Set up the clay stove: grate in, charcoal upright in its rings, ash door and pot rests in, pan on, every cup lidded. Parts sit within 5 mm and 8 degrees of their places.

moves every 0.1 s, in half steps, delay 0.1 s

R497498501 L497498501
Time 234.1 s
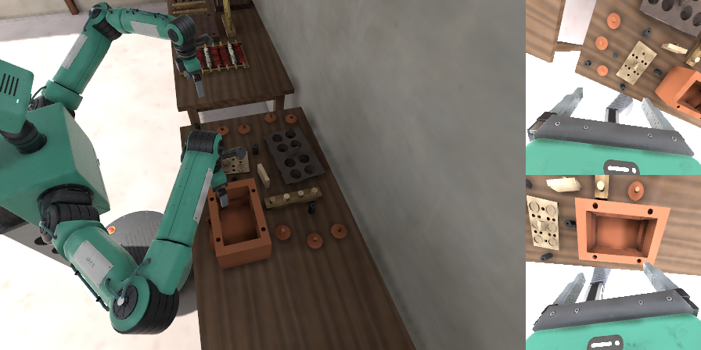C556 R463683361500600499550499413110e442642271 L434666466500600500550500413110e352626509

B502496499
B506486495
B511472490
B516459485
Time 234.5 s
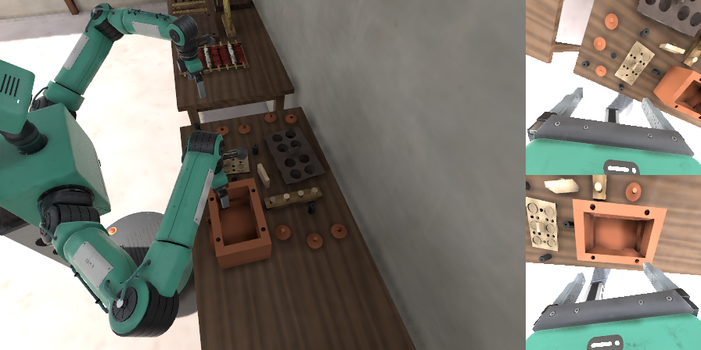C556 R465682358501600499549499413110e443642269 L437666464500600500549500413110e355626507

B519450482
B521445480
B521445481
B519450482
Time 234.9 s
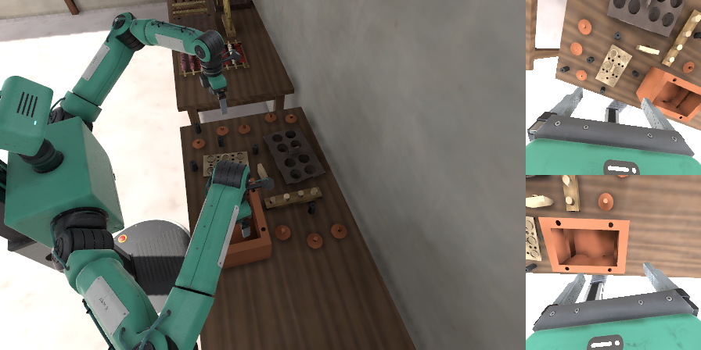C556 R483683334500600500544500410110e454642249 L461666441499600500544501410110e379626491

B516458485
B511470489
B506483493
hold
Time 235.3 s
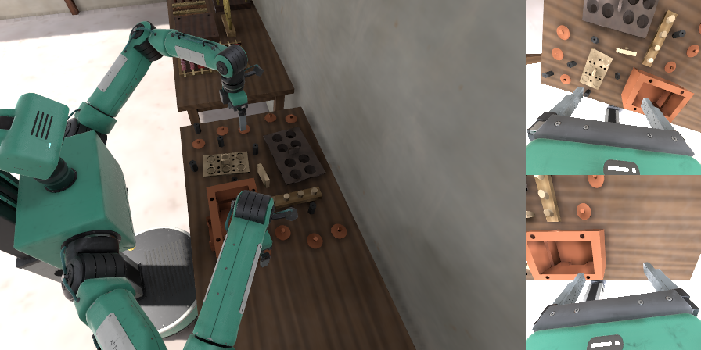C556 R495683315500600500540500409110e464642229 L477666423499600501540501408110e400626475

hold
hold
hold
hold
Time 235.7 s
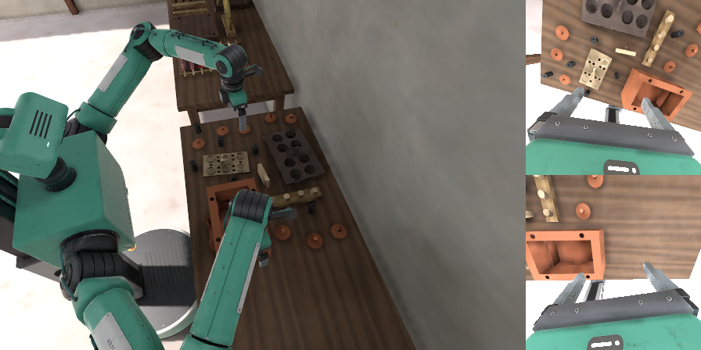C556 R494683316500600499540499409110e464642229 L476666424500600500540500408110e400626474

hold
hold
hold
R505498495 L493508504500496500460
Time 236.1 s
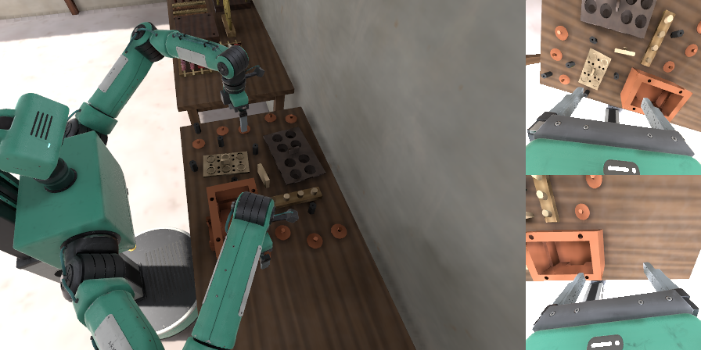C556 R495683315500600500540500408110e464642228 L477666423500600500540500408110e401626474

R518498484 L490522506500488500460
R534498471 L485542511500478500460
R544498465 L480556516500470500480
R536500470 L476568521500466500500
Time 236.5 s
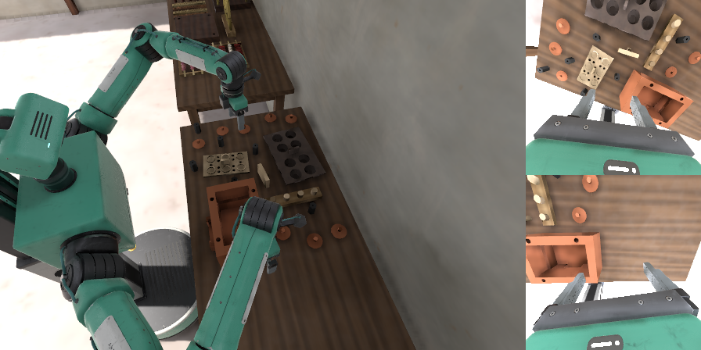C556 R500683311500600500540500409110e464644227 L475673425499600500550501414065e399628477

R524498479 L474572522498464500500e479522528
R511496490 L472574520498462500500
L472574520500460500500
R498498501 L474574520500462500500
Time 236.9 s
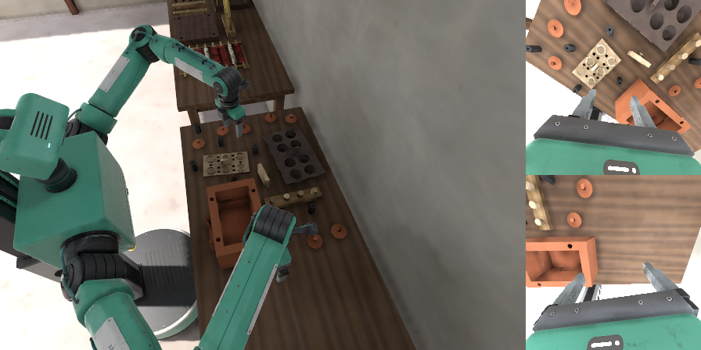C556 R505683307500600500540500409110e463646226 L470688429500600500572500431065e394633483

L474574522500462500500
L474574520500462498500e485524521
L474574520500462498500e483518518
L474572520500462500500
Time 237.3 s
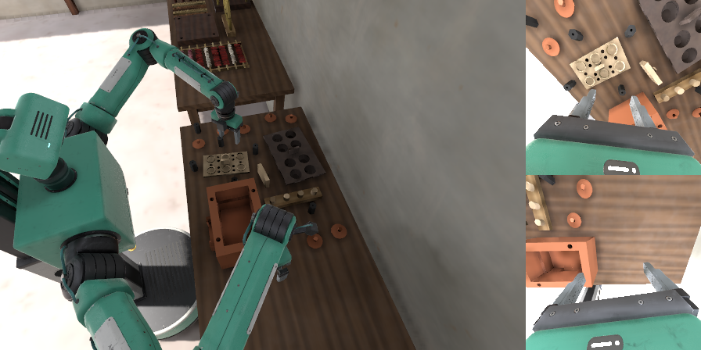C556 R505683307500600499540500409110e463646226 L465705434500600500589500454065e391639488

L474574522500462500500
L474574520500462500500
L474574520500462500500
L474574520500462500500e490528514
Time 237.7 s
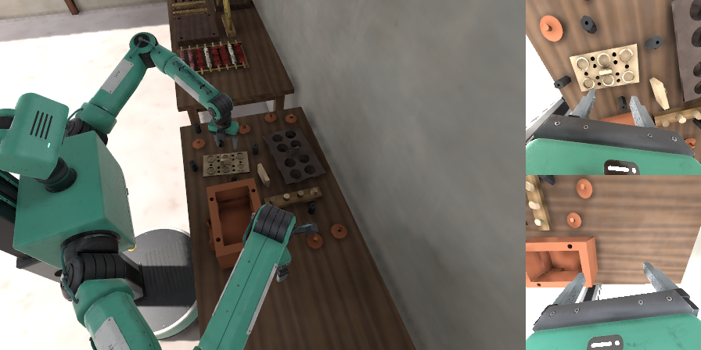C556 R505683307500600500540500409110e463646226 L460721438500600500598500482065e387644492

L474572520500462500500e491526512
L477564517500468500500e493526511
L485554513500476498500e498526508
L490542508500484500500e501520506
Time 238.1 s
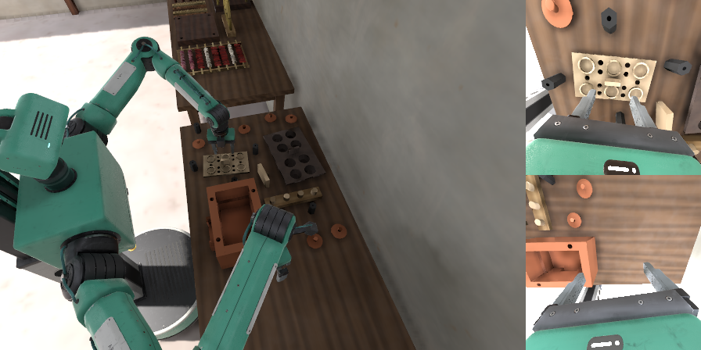C556 R505683307500600500540500409110e463646226 L455736442500600500600500507065e385650495

L493528504e503514503
L496518501500498500500e504508501
L498510500
L498504500
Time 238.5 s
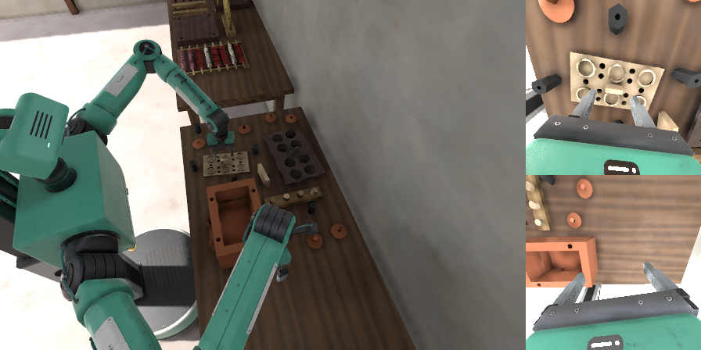C556 R505683307500600499540500409110e463646226 L454743443500600500599500513065e386653495

hold
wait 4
R496496501 L498496500
hold
hold
